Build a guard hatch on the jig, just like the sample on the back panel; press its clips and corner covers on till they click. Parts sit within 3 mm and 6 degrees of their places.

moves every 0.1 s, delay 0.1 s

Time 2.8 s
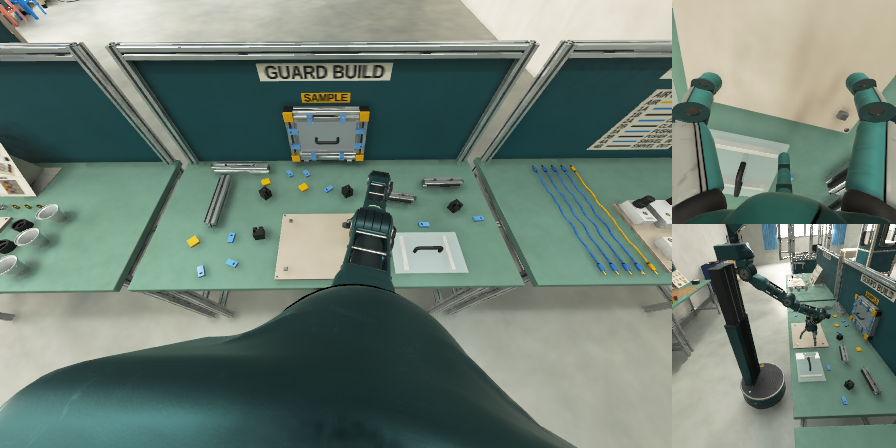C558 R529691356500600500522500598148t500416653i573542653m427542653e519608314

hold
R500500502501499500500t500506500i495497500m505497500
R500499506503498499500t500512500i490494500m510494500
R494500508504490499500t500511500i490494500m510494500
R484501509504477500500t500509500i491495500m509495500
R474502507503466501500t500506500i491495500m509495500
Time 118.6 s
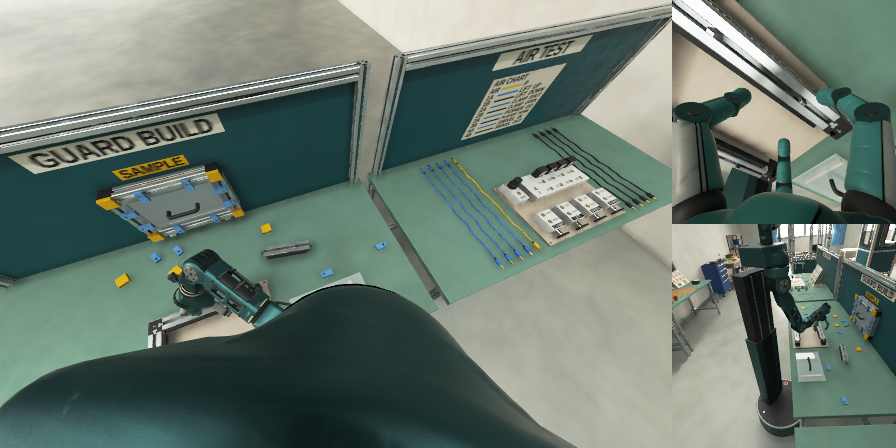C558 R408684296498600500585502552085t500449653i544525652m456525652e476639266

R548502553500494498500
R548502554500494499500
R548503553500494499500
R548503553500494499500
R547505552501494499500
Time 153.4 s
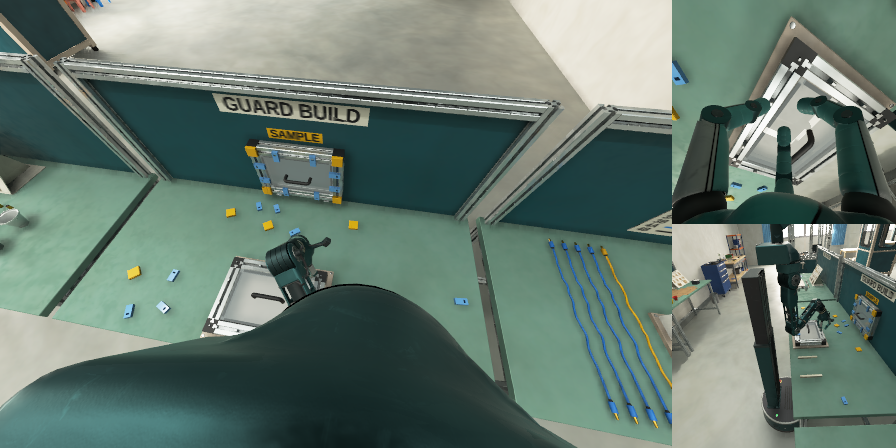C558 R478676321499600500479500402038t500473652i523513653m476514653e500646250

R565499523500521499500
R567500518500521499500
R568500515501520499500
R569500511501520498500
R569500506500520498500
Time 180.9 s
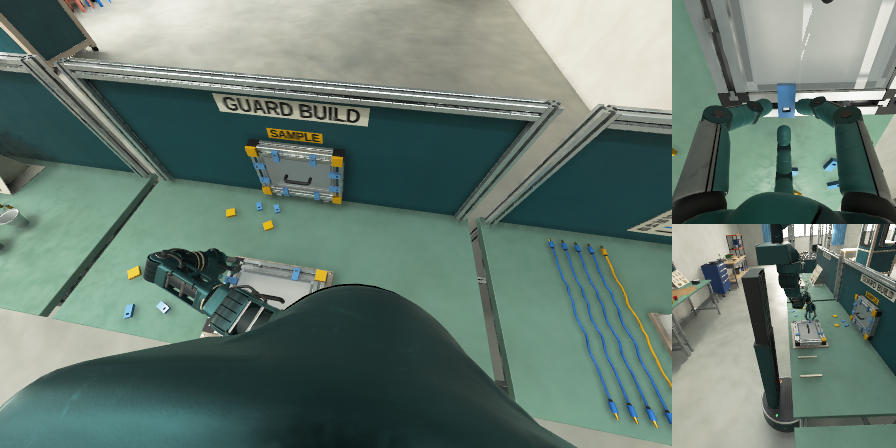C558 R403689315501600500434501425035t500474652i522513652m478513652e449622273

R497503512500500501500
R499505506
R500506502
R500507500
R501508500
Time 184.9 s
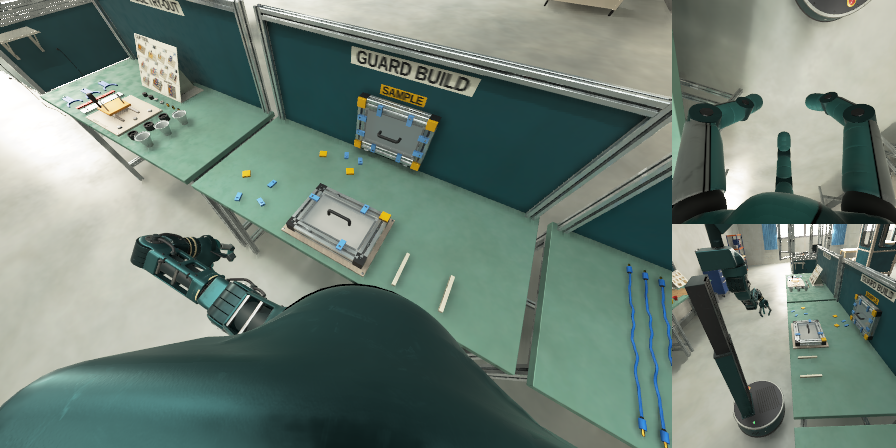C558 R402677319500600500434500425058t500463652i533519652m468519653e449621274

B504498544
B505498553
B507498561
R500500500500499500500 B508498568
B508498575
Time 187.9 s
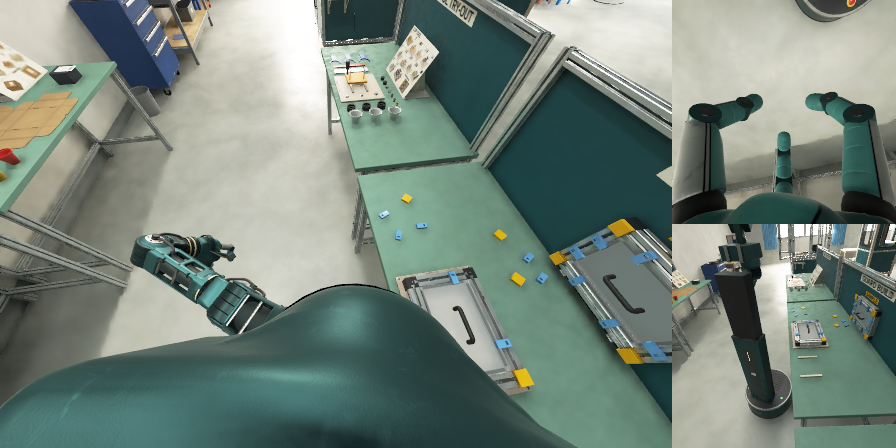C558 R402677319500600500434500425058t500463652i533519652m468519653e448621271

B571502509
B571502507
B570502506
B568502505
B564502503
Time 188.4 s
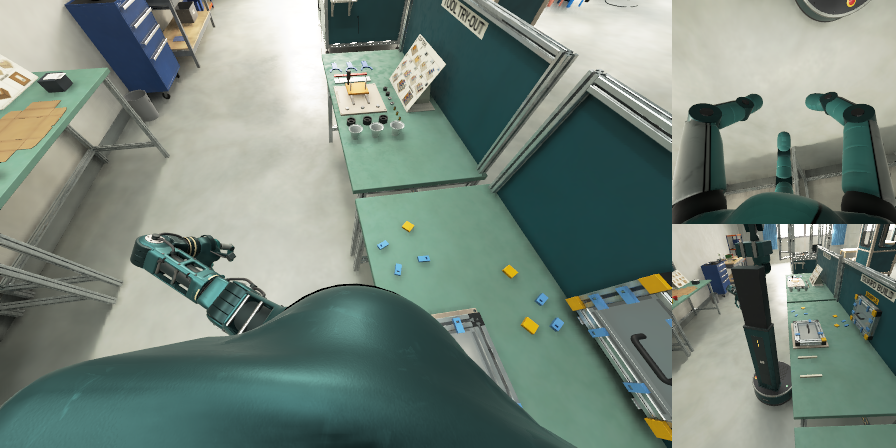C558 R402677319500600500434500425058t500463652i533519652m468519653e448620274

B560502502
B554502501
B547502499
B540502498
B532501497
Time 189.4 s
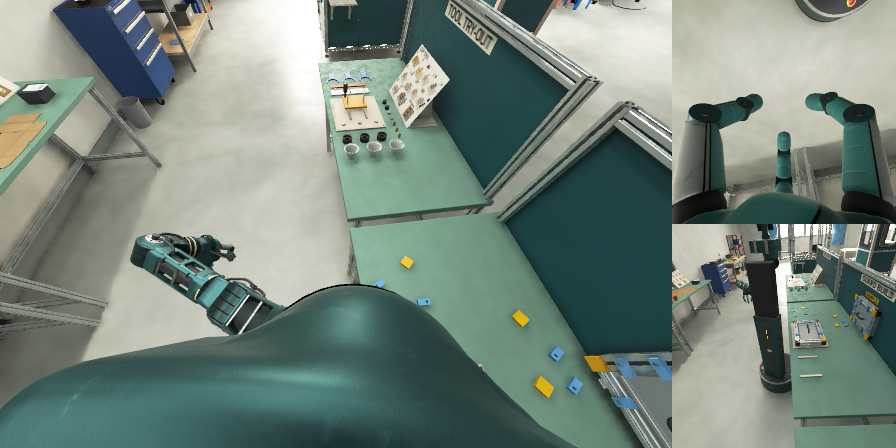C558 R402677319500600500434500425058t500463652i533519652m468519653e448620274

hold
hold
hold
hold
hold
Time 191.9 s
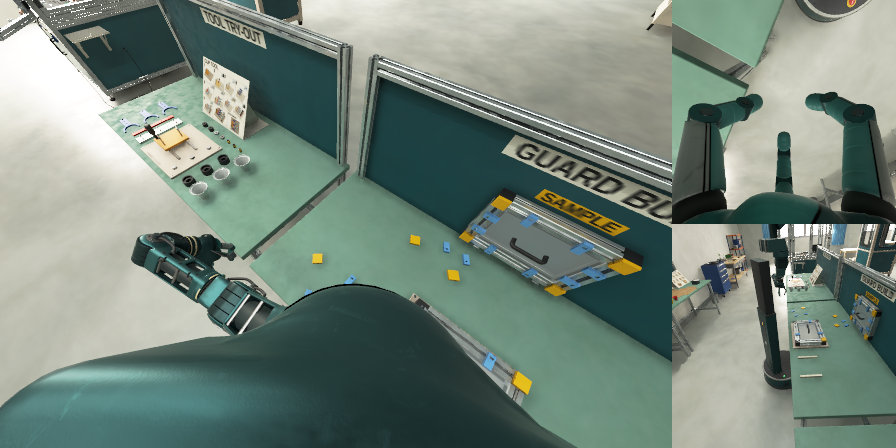C558 R402677319500600500434500425058t500463652i533519652m468519653e449621274

R500500499 B512499429
B511499434
B510499441
B509499449
B507499457
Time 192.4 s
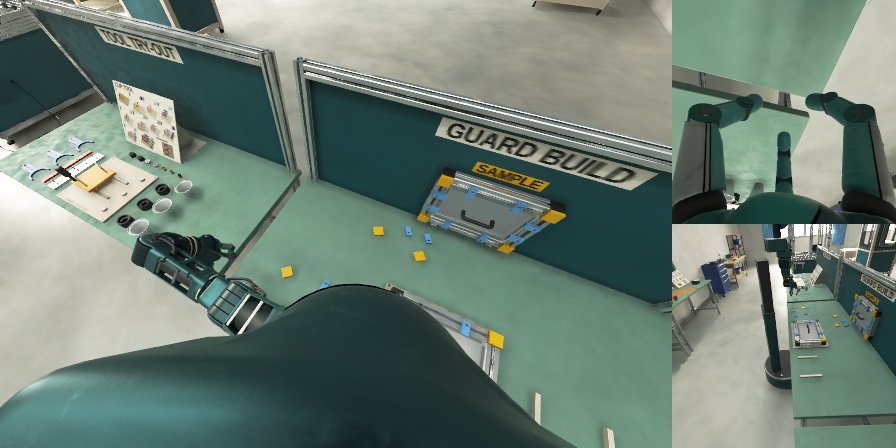C558 R402677319500600500434500425058t500463652i533519652m468519653e449621274

R499500499 B506500466
B504500476
B503500484
R499499499
hold
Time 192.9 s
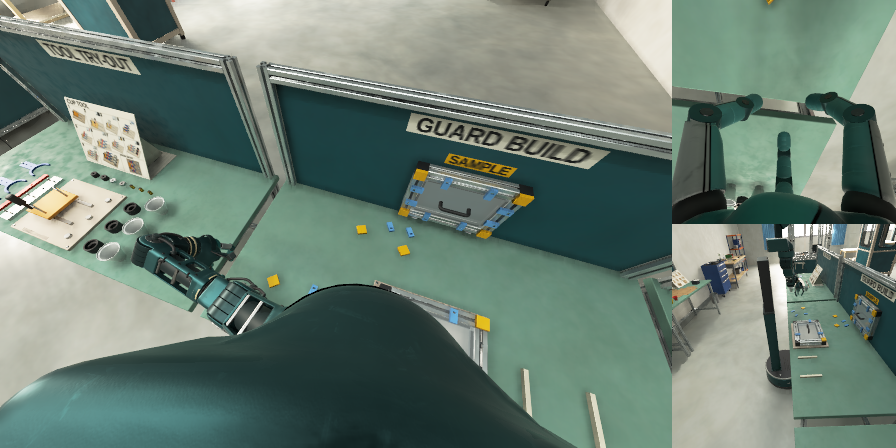C558 R402677319500600500434500425058t500463652i533519652m468519653e448620274

R500500499
hold
hold
hold
hold
R507500501500501500500
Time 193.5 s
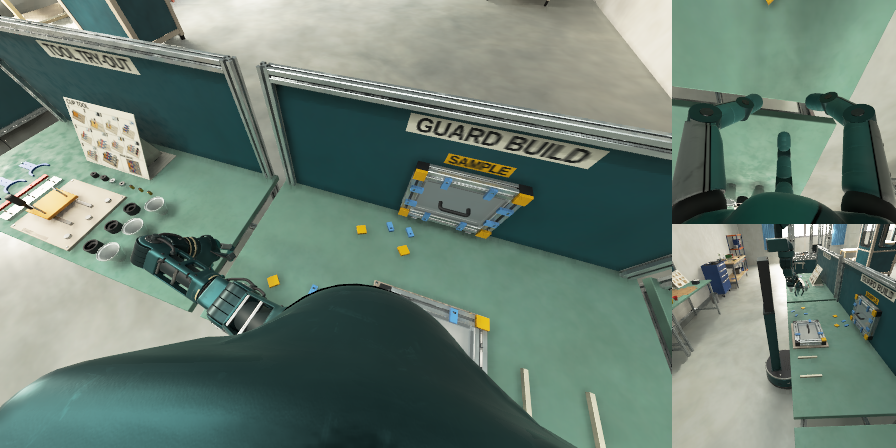C558 R402677319500600500434500425058t500463652i533519652m468519653e448621274

R516499503500502500500
R533499506500503500500
R549498508501505501500
R561498510502506502500
R566498511503507503500
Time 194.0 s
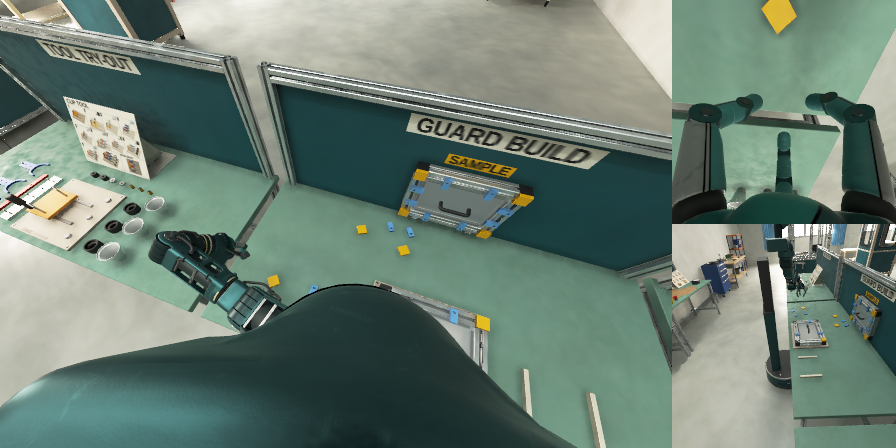C558 R418677322499600501430500429058t500463652i533519652m468519653e464632272

R568499511502507502500
R567500511501507500500
R566501512500507498500
R566501512498507497500
R566501512497507497500
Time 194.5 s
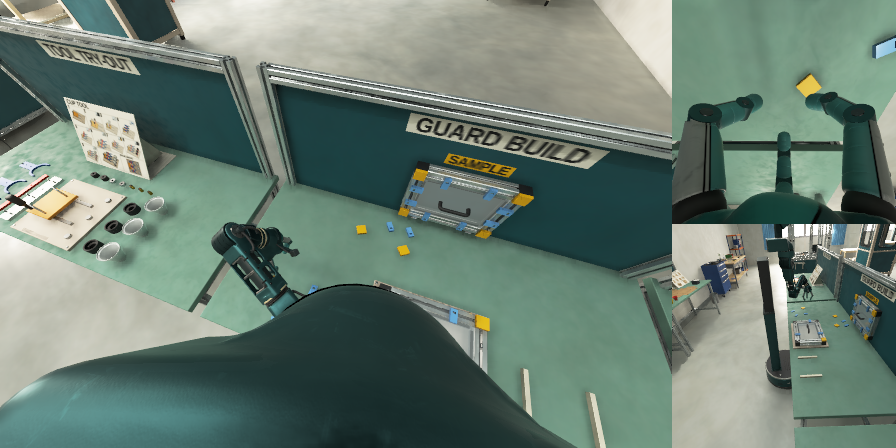C558 R454676328497600503421500438058t500463652i533519652m468519653e484641268

R566501512497507498500
R566501512498507499500
R567501512500507499500
R567501512500507499500
R566501512500507499500
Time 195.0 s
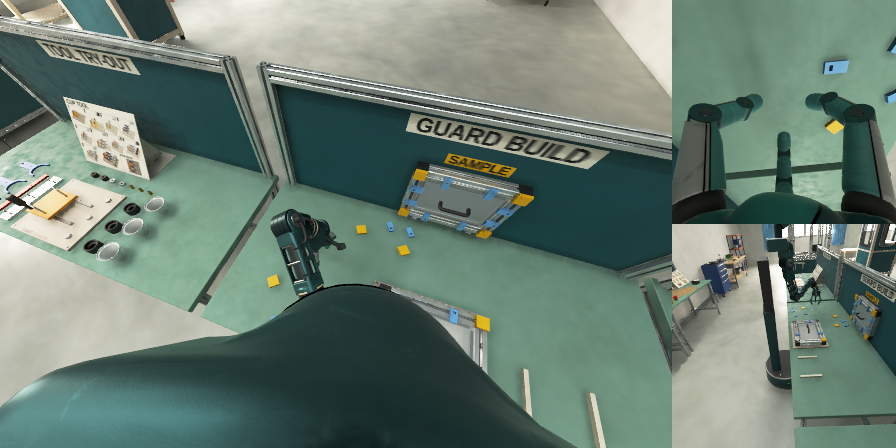C558 R490677334499600500414499449058t500463652i533519652m468519653e496643267

R566502513500507499500
R567503513501507499500
R567505513501507499500
R566506512500507499500
R566508513500507499500
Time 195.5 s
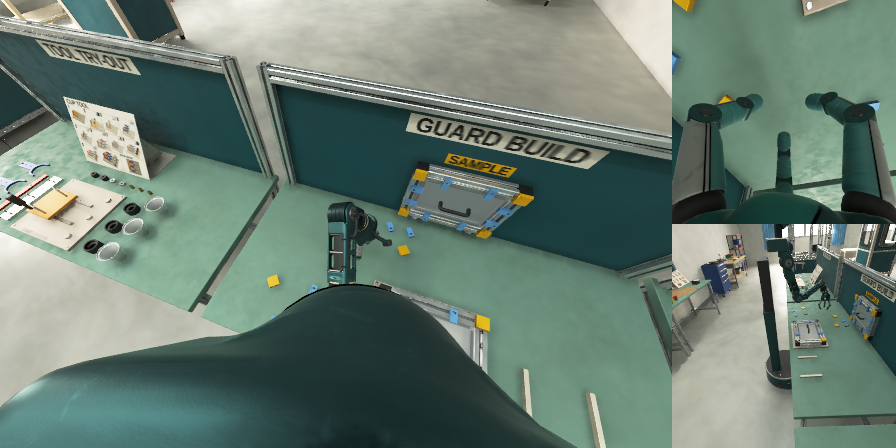C558 R526679341499600499408499461058t500463652i533519652m468519653e506642273

R566511513501507499500
R565516513501507499500
R561521512501507499500
R553529510501506499500
R541534508501504499500
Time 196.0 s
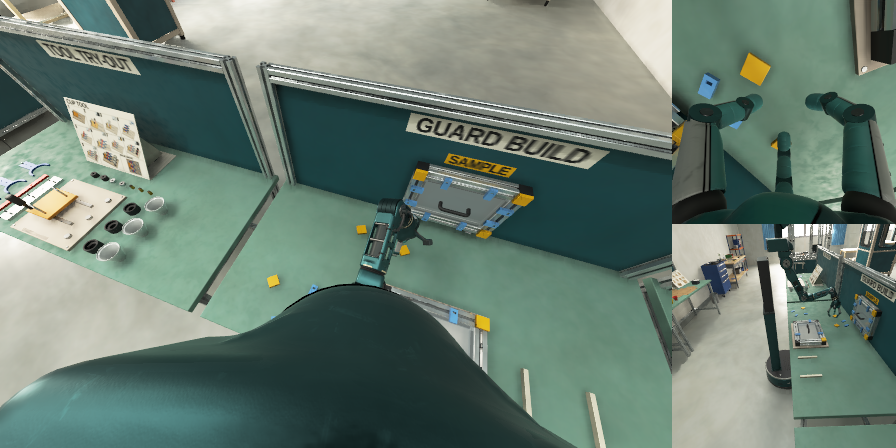C558 R560687347499600499404499473058t500463652i533519652m468519653e519636283

R523528506
R508518504501501499500
R501509502
hold
hold
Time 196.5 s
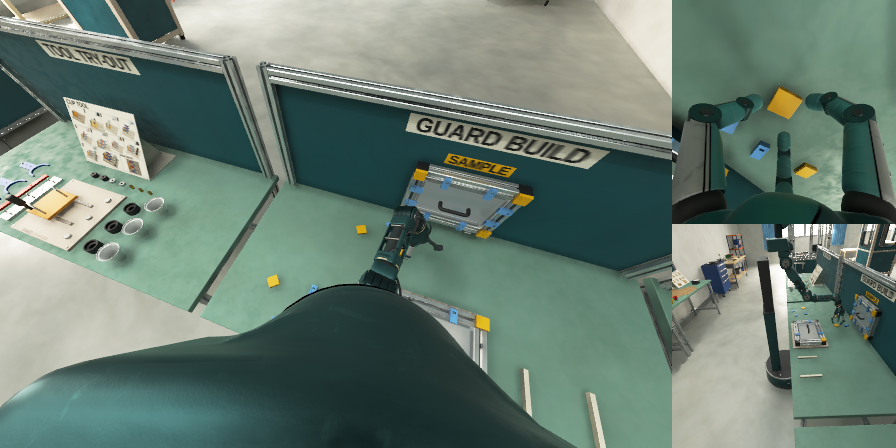C558 R569698348499600500403499476058t500463652i532519652m468519653e523633285

R499509500500499499500
R500518500
R500518500500499500500
R500513501
R499508500
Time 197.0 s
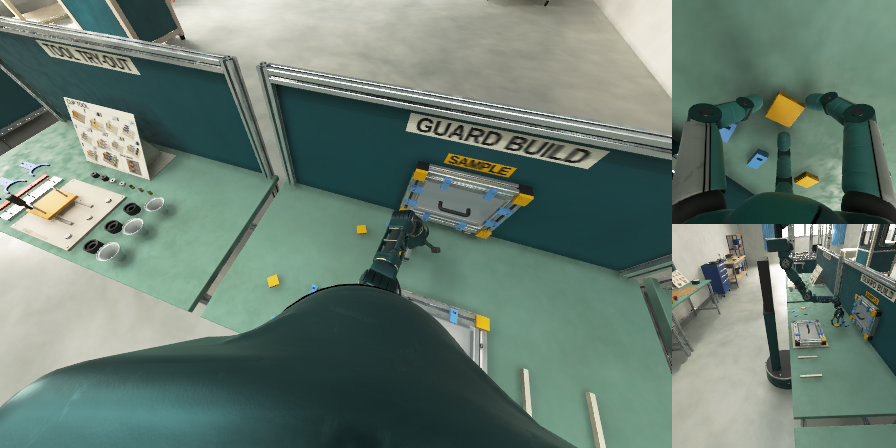C558 R569704349500600500403500475058t500463652i532519652m468519653e523633286

hold
hold
Rt500502500i498499500m503499500
Rt500508500i493496500m507496500
Rt500511500i490494500m510494500
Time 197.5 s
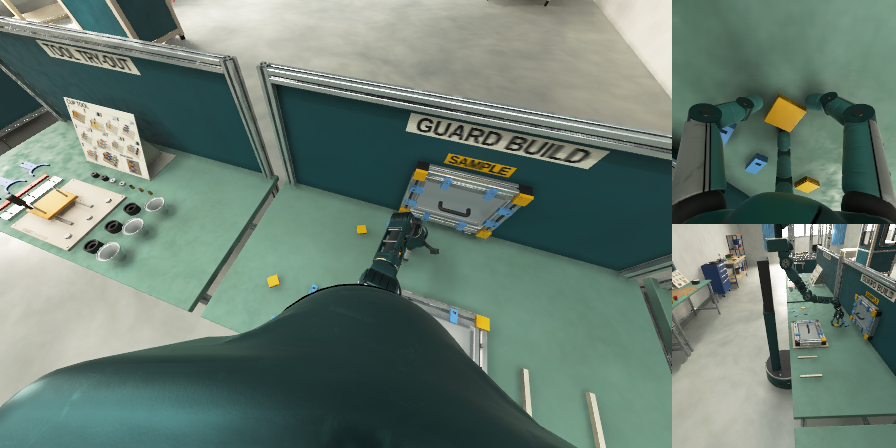C558 R569705349500600500403500475056t500464652i532518652m469518653e523633287

Rt500501500i498499500m502499500
Rt500503499i494496498m507496498
Rt500506497i489494495m511494495
Rt500510496i486492494m514492494
Rt500507498
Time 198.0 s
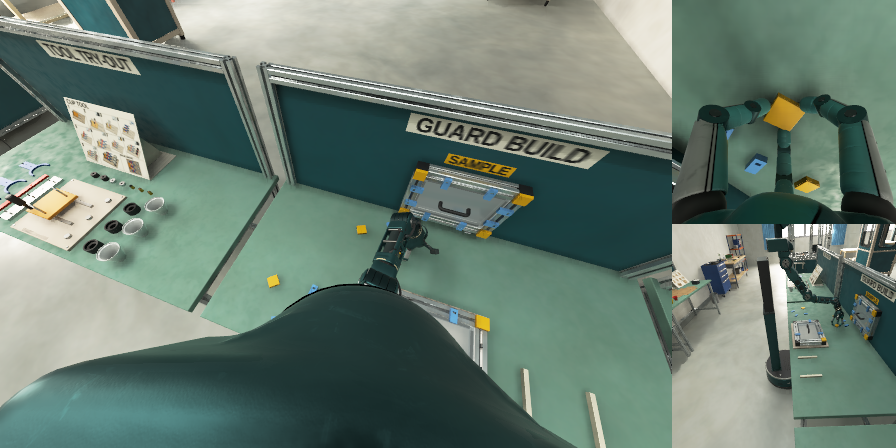C558 R568706349500600500403500475040t500474650i526515652m475514652e523633286

R500498500
R500492500t500504499
R499483498500501500500m513493495
R495468491500504500500
R488457480500508500500
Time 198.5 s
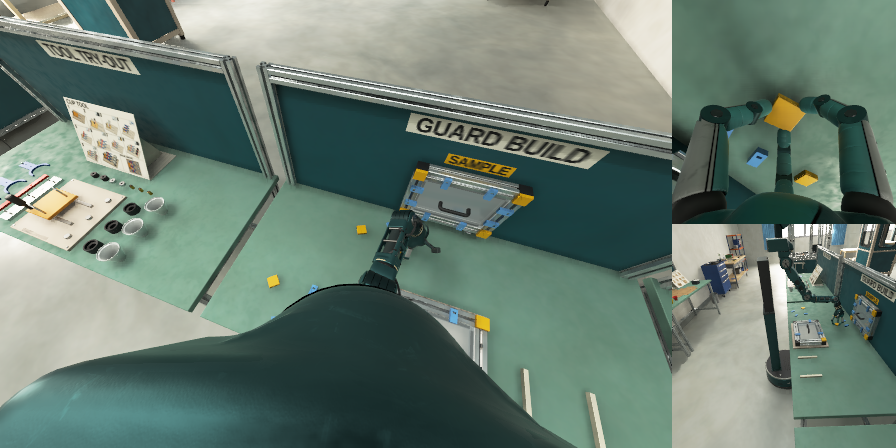C558 R568698347500600500403500477039t500475651i526515652m475514652e521635283

R477461462500514500500
R468472448499520500500i487493495m513493495
R463485440499523501500i487493495m513493495
R462495438499524501500i486493495m513493495
R464504440499524501500i486493495m514493495
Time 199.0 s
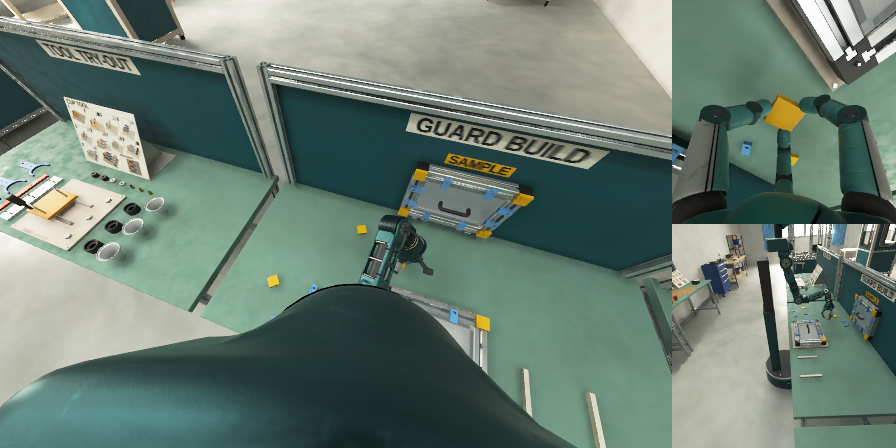C558 R552685321501600501401501512039t500475651i526515652m475514652e510644263

R469508448499521501500i486493495m514493495
R480510465499514501500i486494495m514493495
R490511483499507500500i486494495m514494495
R497508495i486494495m514494495
Ri486494495m514494495
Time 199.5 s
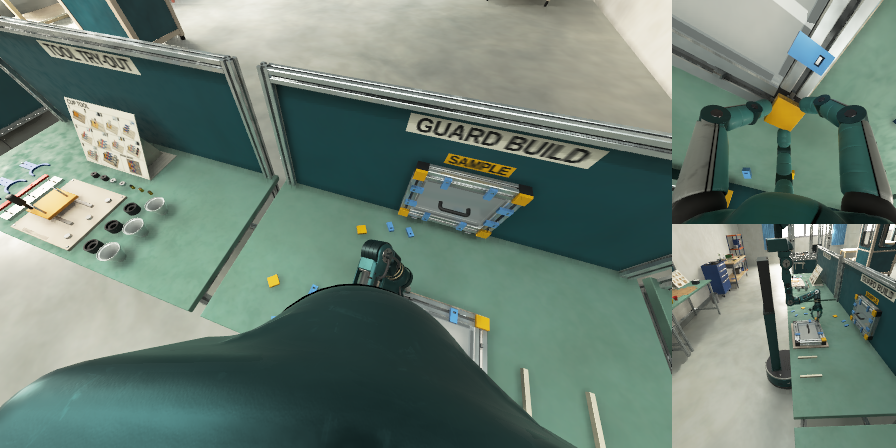C558 R542689305501600501406501533039t500475651i526515652m475514652e504646249

R500501501499500501500i486494495m514494495
R500500500i486494495m514494495
Ri486494495m514494495
Ri486494495m514494495
R500501500i486494495m514494495
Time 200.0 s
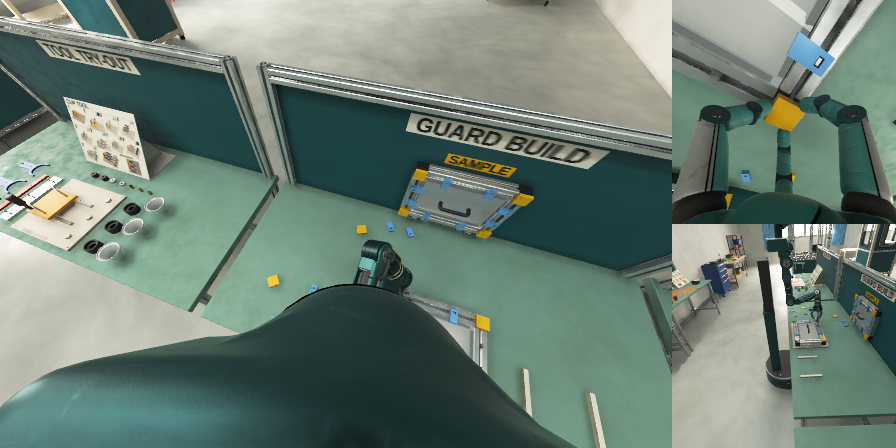C558 R542690305500600500406500533039t500475651i526515652m475514652e504646250

R500503501i486494495m514494495
R500504501i486494495m514494495
R500504500i486494495m514494495
R500503500i486494495m514494495
R500503500i486495495m514494495
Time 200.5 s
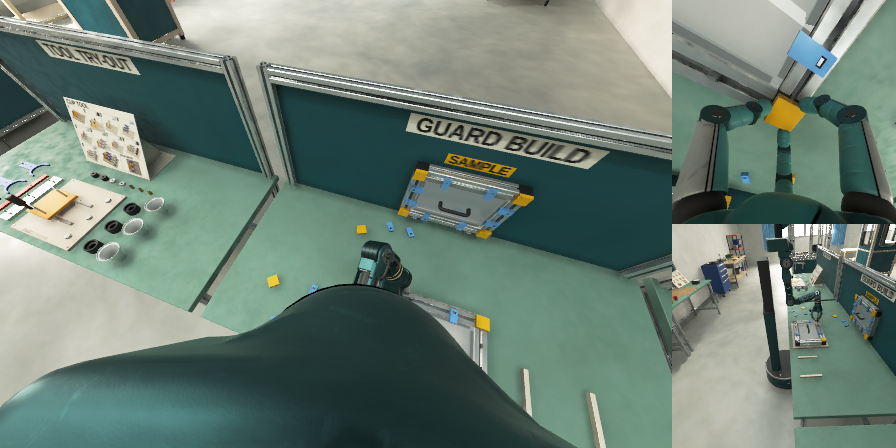C558 R542691305500600500406500533039t500475651i526515652m475514652e504646250

R500502500i486495495m514495495
Ri486495495m514495495
Ri486495495m514495495
Ri486495495m515495495
Rt500503499i489496496m511496496
R500501500t500501500i496499499m504499499
R500502500t500499500i501500500m499500500
R500502500t500499500i501501500
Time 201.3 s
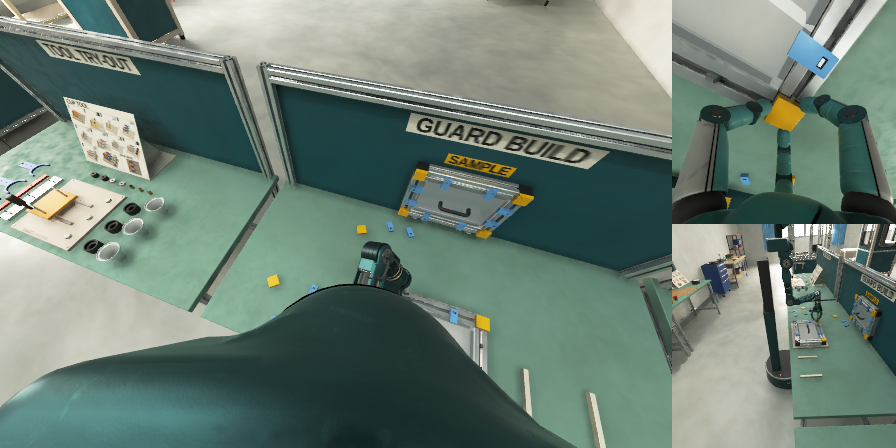C558 R543692305500600500406500533041t500474651i526515652m474515652e504646250

Rt500498500i501501500m499501500
Rt500497500i502501500m498501500
R500499500t500493500i505503500m495503500
R500494500t500493501m495503500
R501488501t500494501i503502500
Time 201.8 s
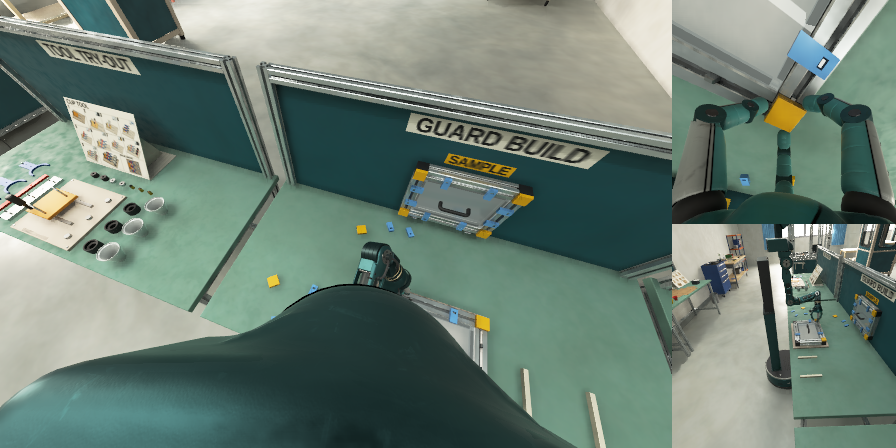C558 R542692305500600500406500533053t500467651i531518652m470518652e504646250

R505490504t500496501
R510495509
R515499513
R517501515
R511504509
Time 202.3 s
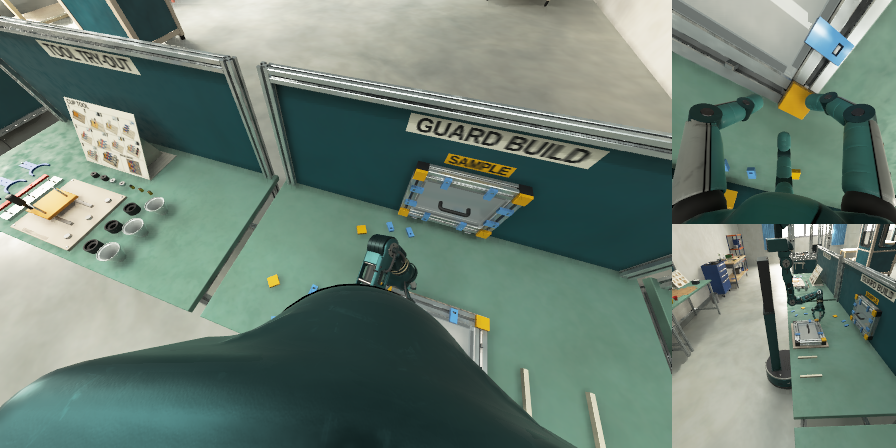C558 R548689310500600500406500533058t500463652i532519652m468519652e507645256

R503506503
R500506500t500499500
R500506500i500500501
R500506500
hold
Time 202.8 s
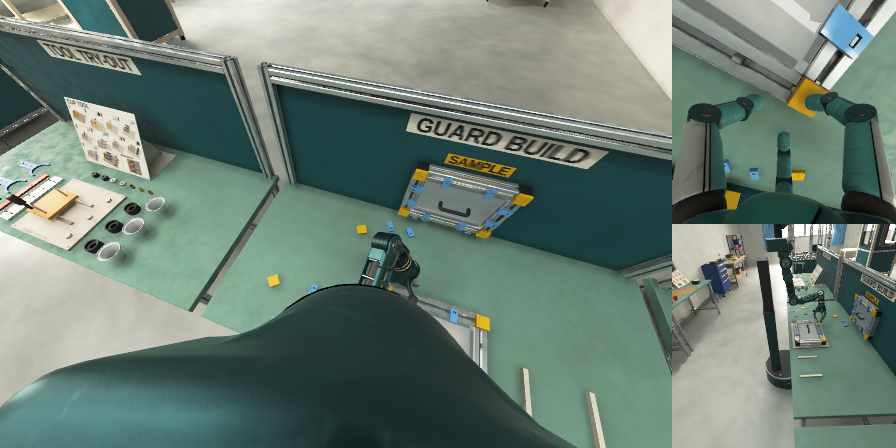C558 R549690311499600500406500533058t500463652i532518651m468519652e508645258

hold
R500500500i501501503
R500494501501499499500
R498490505501497499500
R496488511501495499500i500500499
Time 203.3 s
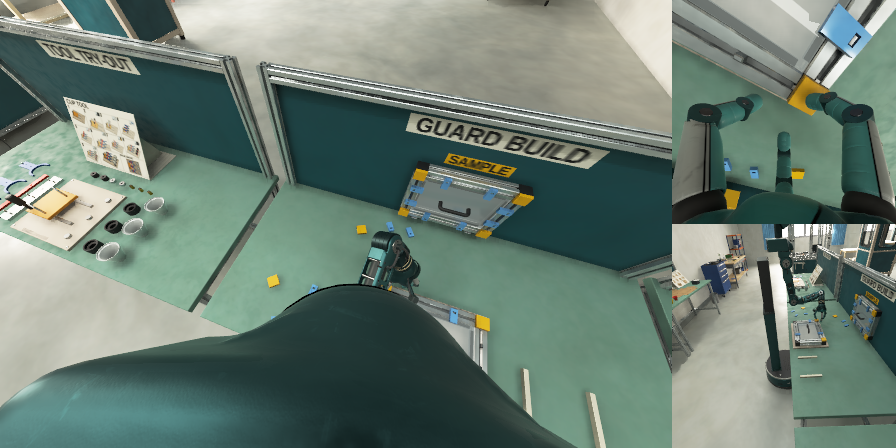C558 R549688311500600500405500531059t500462652i533519654m468519652e507645257

R490489527500488499500
R484491544500481500500
R480495557500476500500
R479498563500473500500
R478500564500472500500
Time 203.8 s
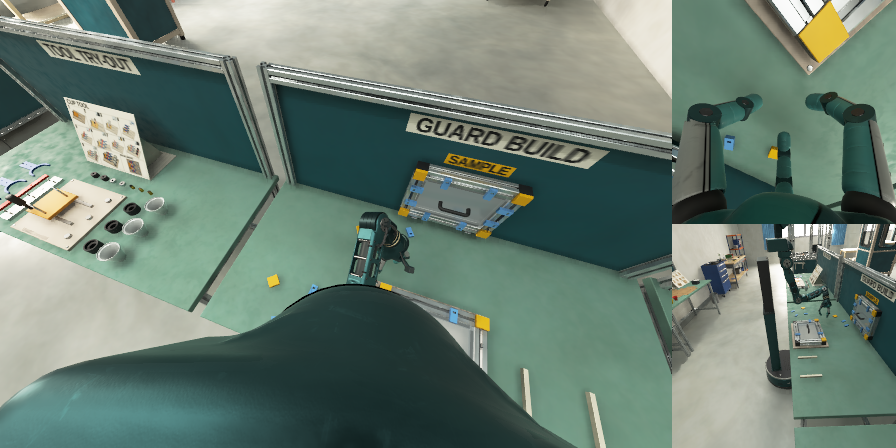C558 R540684335501600499400500496058t500462652i533519652m468519652e508642272

R477502563501472500500
R477506562501472501500
R479512560501473501500
R483521551501478500500
R487528538502484500500
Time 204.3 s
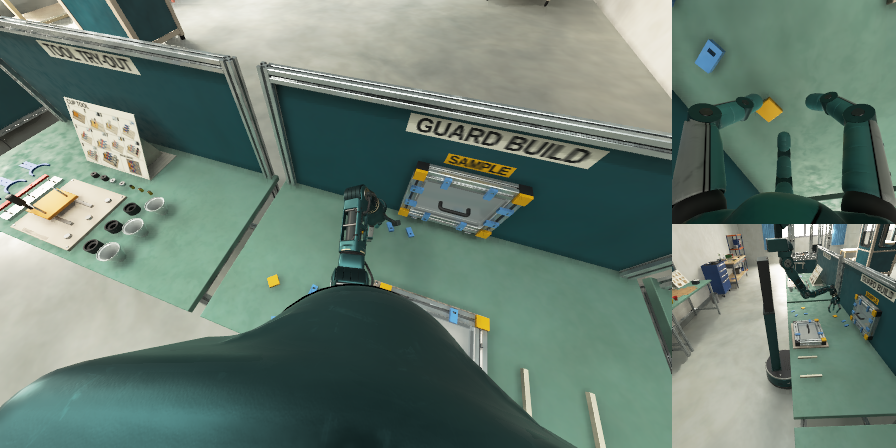C558 R529690367501600498413500450058t500462652i533519652m468519652e507631293

R492525522502490501500
R497518508
R500510501
hold
hold
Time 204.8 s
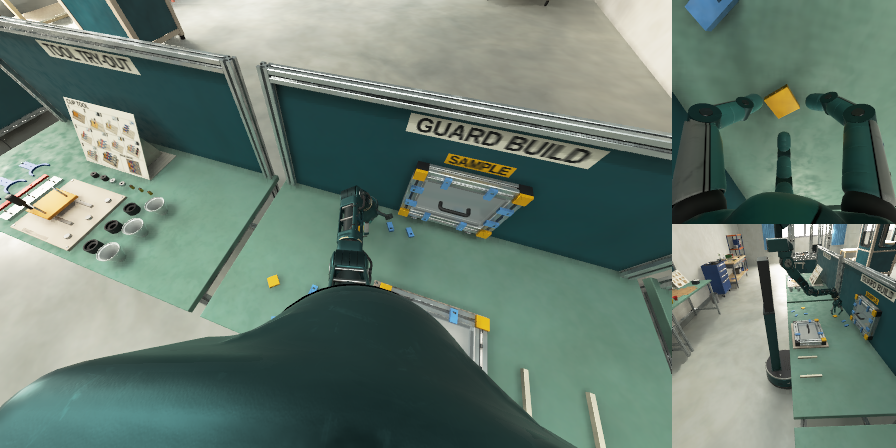C558 R527698373500600500418500442058t500462652i533519652m468519652e507628298

hold
hold
hold
R501509500500499500500
R501517500500498499500
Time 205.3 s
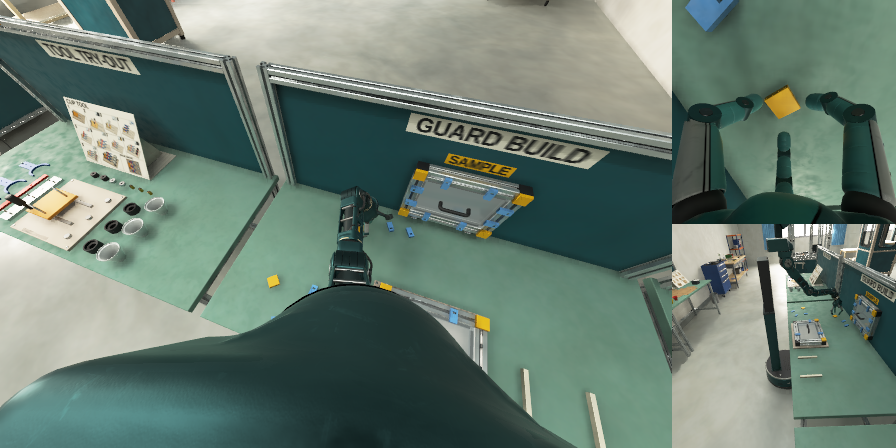C558 R527699373500600500419500442058t500462652i533519652m468519652e507628298

R500518500
R499514501
R500508501
hold
hold
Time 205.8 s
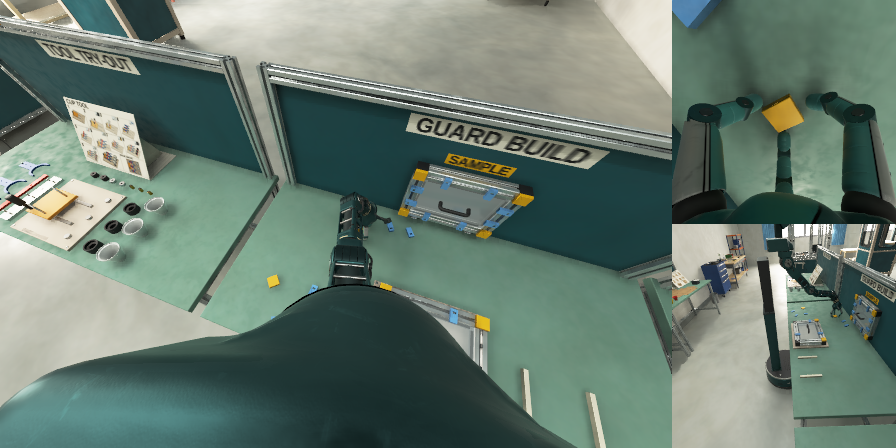C558 R527705373501600500419501441058t500462652i533519652m468518652e507626300

hold
hold
Rt500505500i495497500m504497500
Rt500511500i490494500m509495500
Rt500511500i490494500m510494500
Rt500502499i496498499m504498499
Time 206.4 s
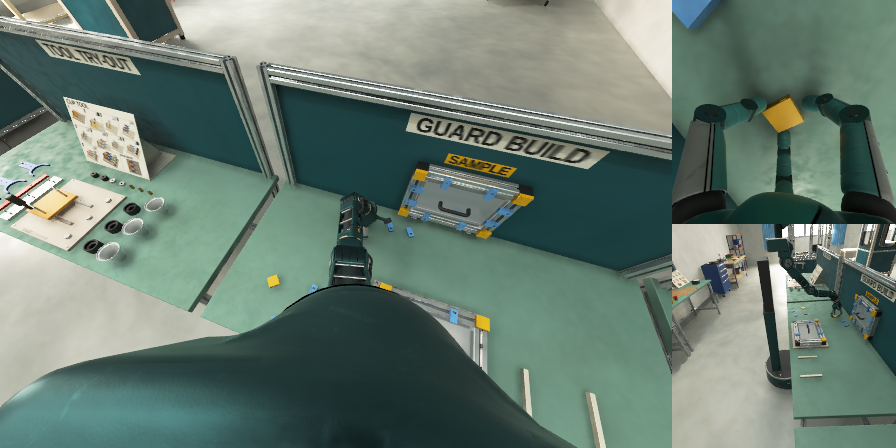C558 R527705373501600500419501441043t500470653i525514653m473515653e507626300

Rt500504498i494497497m508495497
Rt500509496i490494495m513492494
R500497500t500511497
R500491500t500512497i491495497m513492495
R502481497500501500500
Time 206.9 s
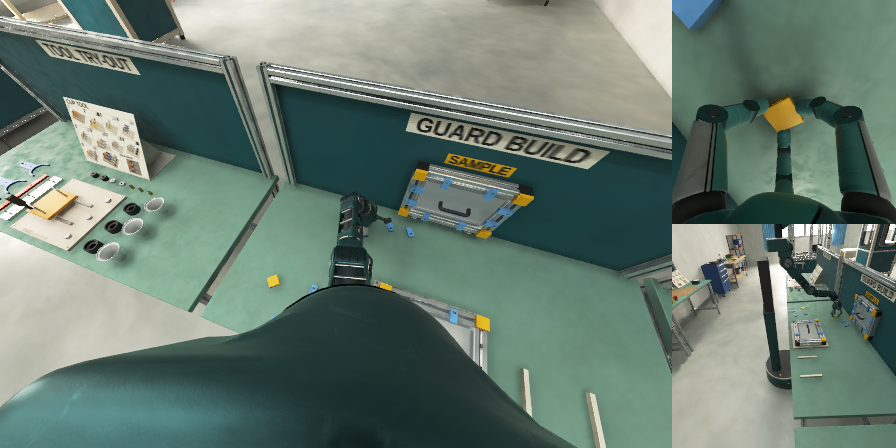C558 R527704373501600500419501441039t500471652i521512651m475514652e507627299

R504469491500503500500t500511496m513492495
R510462480500508500500m513492495
R516462466500513501500
R522466454499518501500
R526473447499521500500
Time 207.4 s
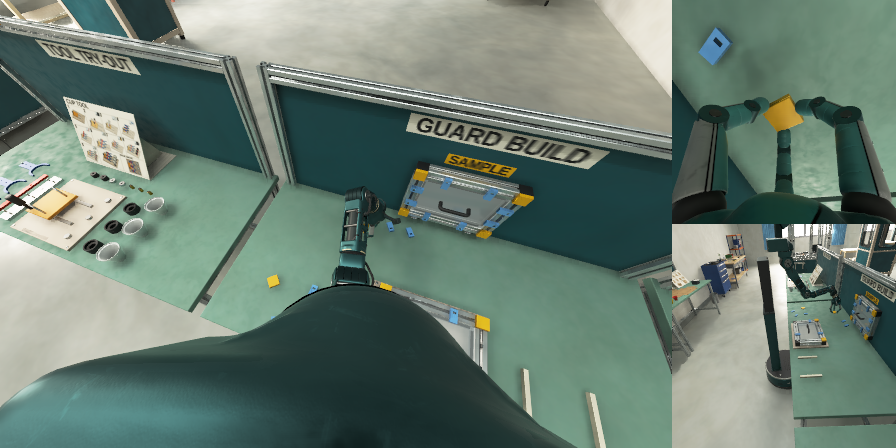C558 R532687362500600501412501453038t500471652i521512651m475515652e508634289

R528480444499522500500
R528486443499523500500
R528489442499523500500i493495497m513491495
R529492441499523500500i493495497m513491495
R530494441499524500500i493495497m513491495
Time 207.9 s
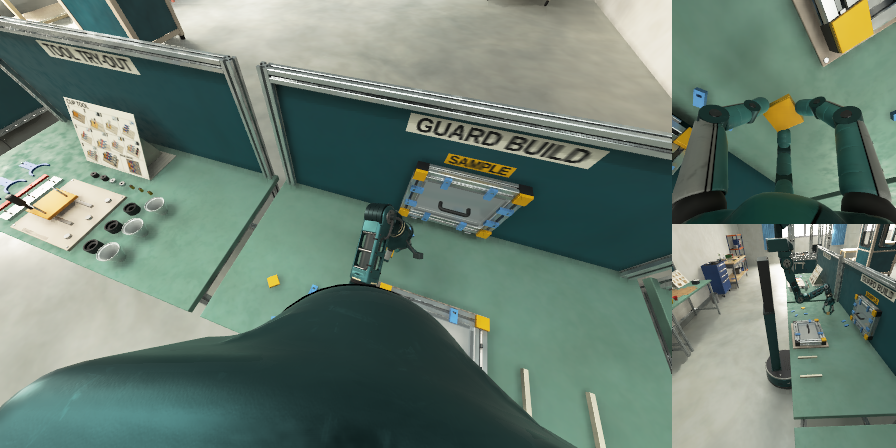C558 R549678329500600501400500497038t500471652i521512651m475515652e511643269

R530496441498524500500i493495497m513491495
R529498441498523500500i493495497m513491495
R529499441499523500500i493495497m513490494
R530500441499524500500i493495497m513490494
R530500441499524499500i493495497m513490494
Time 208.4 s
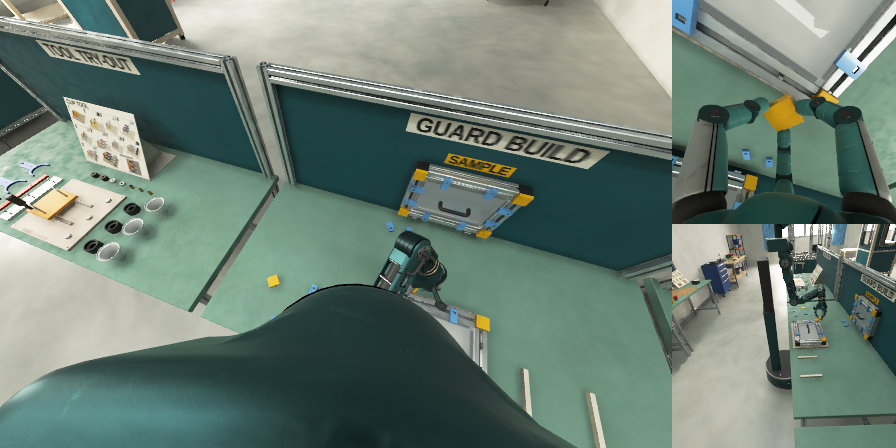C558 R564676297499600501408499539038t500471652i521512651m475515652e511645256

R530500441499524499500i493495497m512490494
R530501440499524500500i493495497m512490494
R530501440499524500500i493495497m512490495
R530502441498524499500i493495497m512490495
R530503441498524499500i493495497m512490495
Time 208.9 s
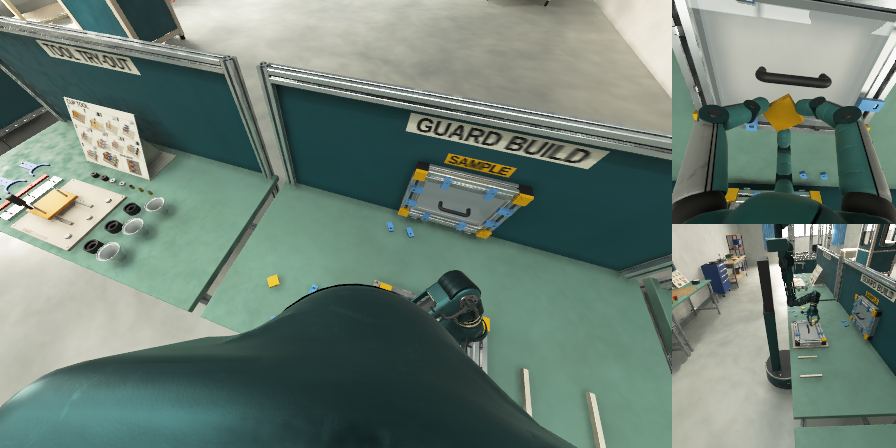C558 R578676269499600501430499571038t500471652i521512651m475514652e513645252

R530504441499524500500i493495497m512490494
R530506440499523500500i493495497m512490494
R530509440499523499500i494495497m512489494
R527515445499522499500i494495497m512489495
R524522452498519499500i494495497m512489495
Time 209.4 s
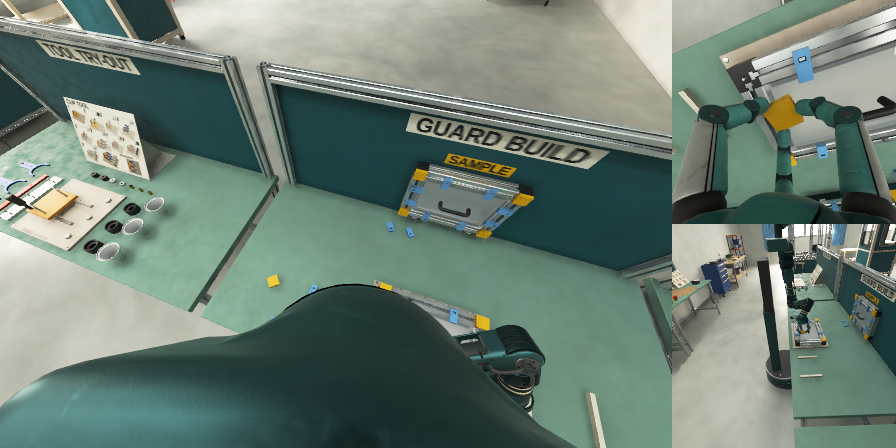C558 R595681235500600502470498595038t500471652i521512651m475514652e526643247

R517524466498513500500i494494497m512489495
R509519483499507500500i494494497m512489494
R503512495i494494497m512489494
Ri494494497m512489494
R499501500499500499500i494494498m511489495
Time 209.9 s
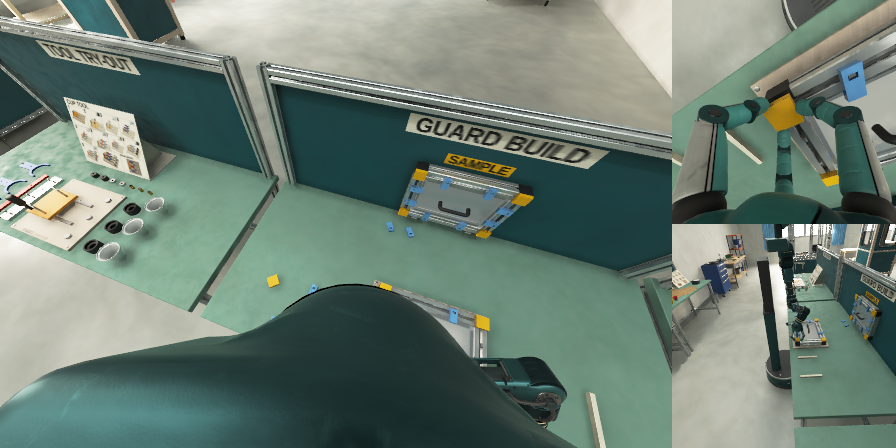C558 R599689226499600501482499598038t500471652i521512651m475514652e531641244

R500500500i494494498m511489495
Ri494494497m511489494
R501501500t500512496i494494497m511489495
R501501501499501500500i494494497m511489495
R501501501498501500500i494494497m511489494
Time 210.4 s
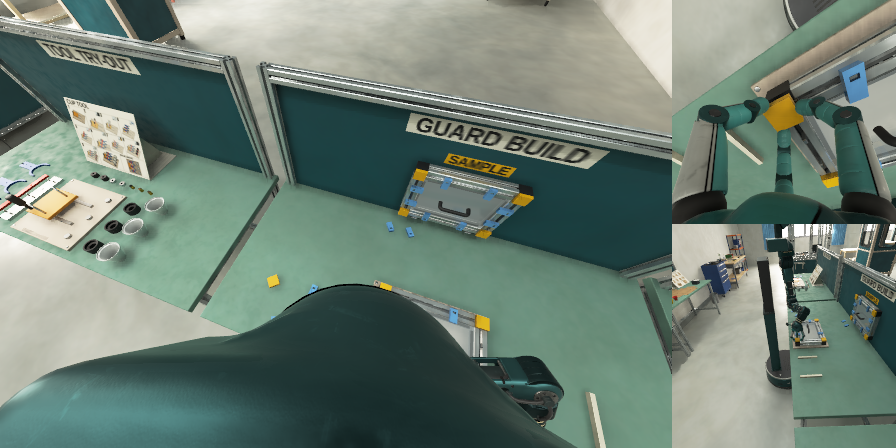C558 R599690226500600499482501598038t500471652i521512651m475514652e531641245

R501502501i494494497m511488494
R500503500i494494497m511488494
R500504499i495495497m511488494
R500504499i495495497m511488494
R500503500t500511496i495494498m511488495
